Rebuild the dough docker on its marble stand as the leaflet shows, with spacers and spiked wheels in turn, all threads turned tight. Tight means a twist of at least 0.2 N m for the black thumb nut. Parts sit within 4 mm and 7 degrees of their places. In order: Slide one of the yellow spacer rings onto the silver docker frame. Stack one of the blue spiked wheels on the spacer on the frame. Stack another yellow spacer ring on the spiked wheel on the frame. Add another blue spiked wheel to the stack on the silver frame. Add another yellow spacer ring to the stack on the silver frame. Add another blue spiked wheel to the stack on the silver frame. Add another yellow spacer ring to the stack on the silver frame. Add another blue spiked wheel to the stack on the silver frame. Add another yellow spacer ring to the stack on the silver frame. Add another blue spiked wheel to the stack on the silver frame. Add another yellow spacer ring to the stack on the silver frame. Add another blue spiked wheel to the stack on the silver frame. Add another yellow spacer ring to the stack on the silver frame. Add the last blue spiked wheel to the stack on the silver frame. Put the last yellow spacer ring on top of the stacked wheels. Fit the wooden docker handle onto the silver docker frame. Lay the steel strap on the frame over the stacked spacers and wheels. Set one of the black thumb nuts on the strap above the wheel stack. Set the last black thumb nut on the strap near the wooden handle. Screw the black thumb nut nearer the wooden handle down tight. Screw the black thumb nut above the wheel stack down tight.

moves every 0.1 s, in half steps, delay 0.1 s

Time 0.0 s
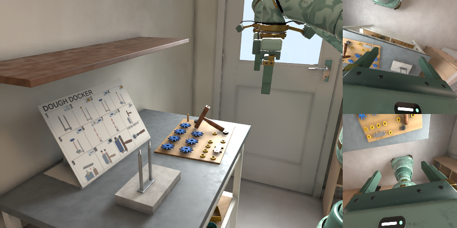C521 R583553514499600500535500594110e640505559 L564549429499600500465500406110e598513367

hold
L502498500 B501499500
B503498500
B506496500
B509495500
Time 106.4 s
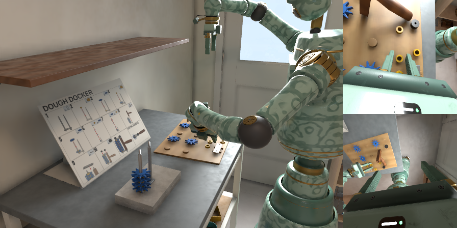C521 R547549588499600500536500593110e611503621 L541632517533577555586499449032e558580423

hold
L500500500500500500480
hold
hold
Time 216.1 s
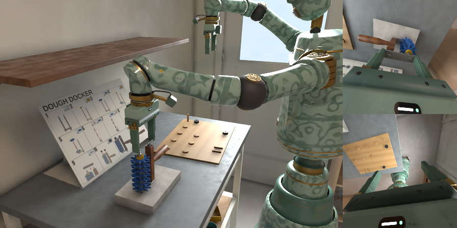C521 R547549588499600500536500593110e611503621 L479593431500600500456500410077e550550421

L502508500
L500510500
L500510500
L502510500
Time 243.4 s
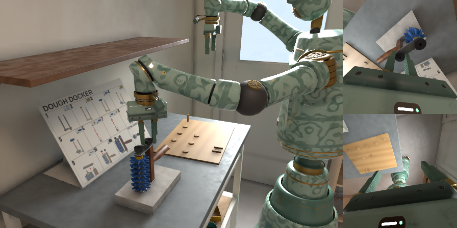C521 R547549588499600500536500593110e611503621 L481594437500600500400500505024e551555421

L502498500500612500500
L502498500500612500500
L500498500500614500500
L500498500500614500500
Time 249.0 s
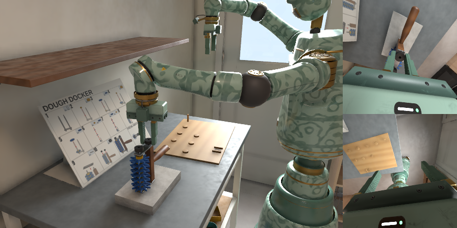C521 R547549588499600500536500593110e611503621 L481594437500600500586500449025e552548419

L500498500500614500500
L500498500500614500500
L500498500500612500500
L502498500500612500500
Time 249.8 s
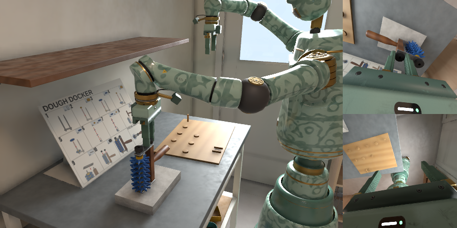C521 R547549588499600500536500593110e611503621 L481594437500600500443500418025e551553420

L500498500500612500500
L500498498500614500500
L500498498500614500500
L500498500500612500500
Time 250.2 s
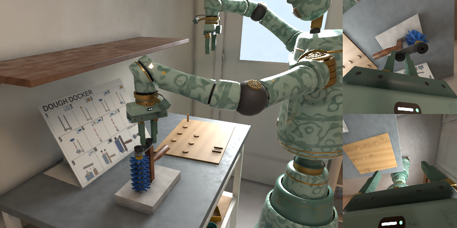C521 R547549588499600500536500593110e611503621 L481594437500600500403500475025e551555421

L500498500500612500500
L502498500500614502500
L502498500500614502500
L500498500500614500500
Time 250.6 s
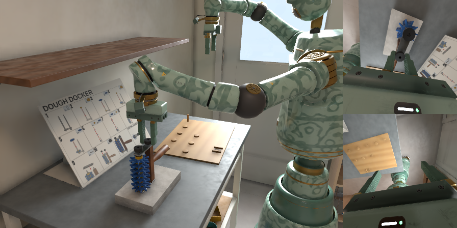C521 R547549588499600500536500593110e611503621 L482595437500600500421500562025e550558422

L500498500500612500500
L500498500500612500500
L502498499500614500500
L502498499500614500500
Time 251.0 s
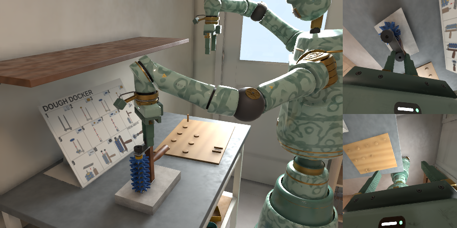C521 R547549588499600500536500593110e611503621 L481595437500600501491499600025e550560423

L500498500498614500500
L500498500498612500500
L500498500500604500500
L500496500500568500500
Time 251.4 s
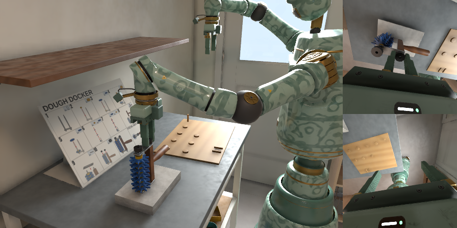C521 R547549588499600500536500593110e611503621 L481595437500600500558500582024e549563425

L502496500500526500500
L502496500500504502500
hold
hold
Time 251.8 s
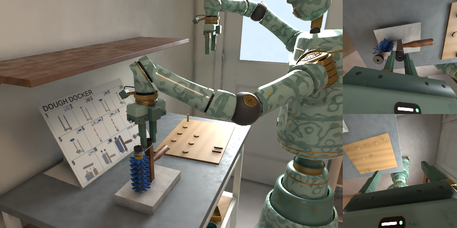C521 R547549588499600500536500593110e611503621 L481595437500600500573500568024e549563426

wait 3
L500494500
hold
L501494502
hold
hold
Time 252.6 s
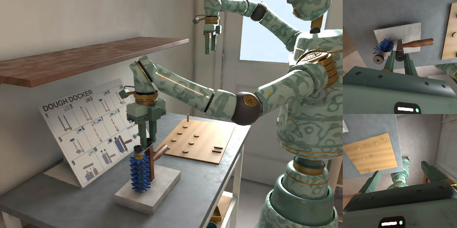C521 R547549588499600500536500593110e611503621 L481595438500600500573500568024e549563426

hold
L502494500500500500510
L502494500500500500509
hold
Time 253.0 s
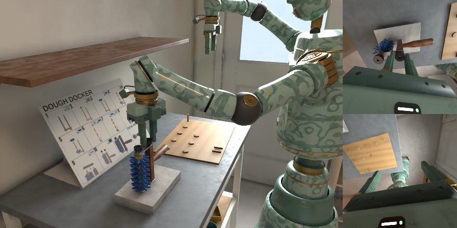C521 R547549588499600500536500593110e611503621 L481594438500600500573500568034e549563426

L500500498
L500502498500476500500
L500500500500434500500
L502498500500400502500
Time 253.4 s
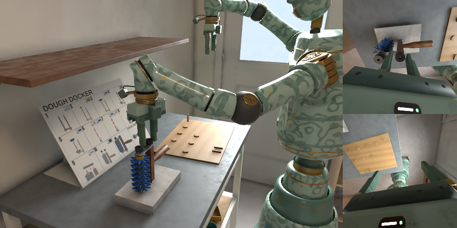C521 R547549588499600500536500593110e611504621 L481594438500600500557500582033e549562425

L502498500500388502500
L502500500500386500500
L500498498500386500500
L502498500500388502500
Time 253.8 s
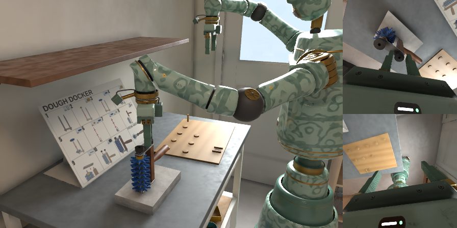C521 R547549588499600500536500593110e611503621 L481594438500600500480500598033e550559423

L502498500500388502500
L502500499500388502500
L500498500502386500500
L502500500502386500500
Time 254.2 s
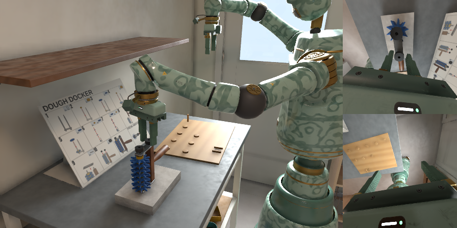C521 R547549588499600500536500593110e611503621 L481594438500600500410500543033e550556421

L502498500500388500500
L502498499500388500500
L500498500500386502500
L500500500500388502500
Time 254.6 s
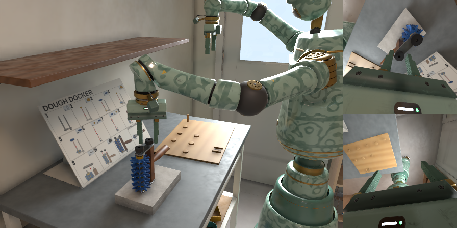C521 R547549588499600500536500593110e611503621 L481594438500600500404500474033e551554420

L502500500500388500500
L502500500500386500500
L502498499500386500500
L502498499500388500500
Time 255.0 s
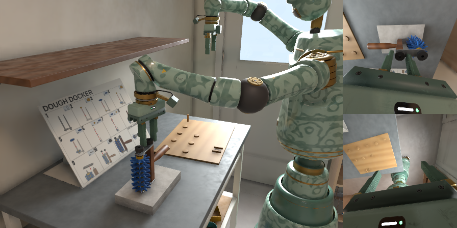C521 R547549588499600500536500593110e611503621 L481594438500600500462500407033e551552420

L502498500500388500500
L500500500500388500500
L500498500500388502500
L502498500500386502500
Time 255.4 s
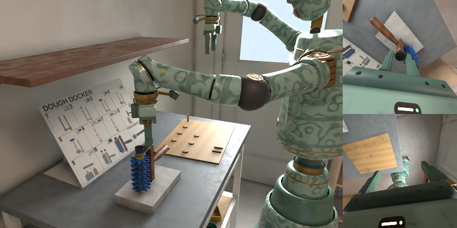C521 R547549588499600500536500593110e611503621 L481594438500600500532500405033e551550420

L502498500500388502500
L502500500500388500500
L500498500500386500500
L500498500500410500500
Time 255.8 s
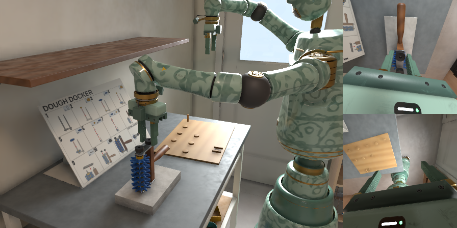C521 R547549588499600500536500593110e611503621 L481594438501600500594499466033e551548419

L502498500500454502500
L502500500
hold
L500500498500502500486
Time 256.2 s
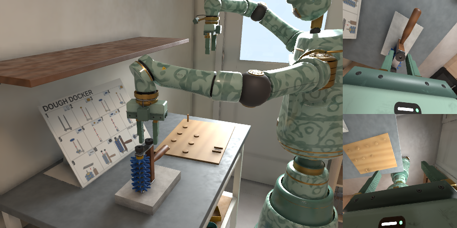C521 R547549588499600500536500593110e611503621 L481594438500600500597500478033e551547419

hold
hold
hold
L502498500500524500493
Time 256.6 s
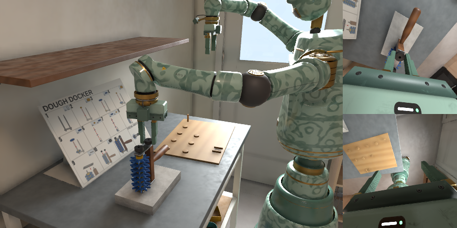C521 R547549588499600500536500593110e611503621 L481594438500600500597500477025e551547419

L502498500500568500500
L500498500500600498500
L500498500500612498500
L500498500500614500500
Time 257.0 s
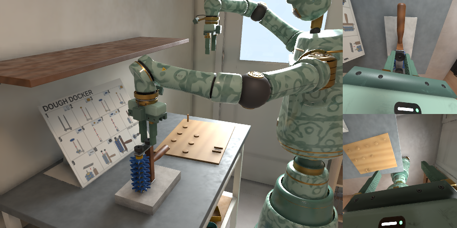C521 R547549588499600500536500593110e611503621 L481594438500600500567500425025e551549419

L502498500500614500500
L502498500500612500500
L500498500500612500500
L500498500500614500500
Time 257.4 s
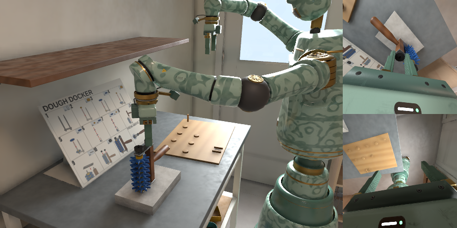C521 R547549588499600500536500593110e611503621 L481594438500600500491500400025e551551420

L502498500500614500500
L502498499500614500500e500502500
L500498500498612500500
L500498500498612500500
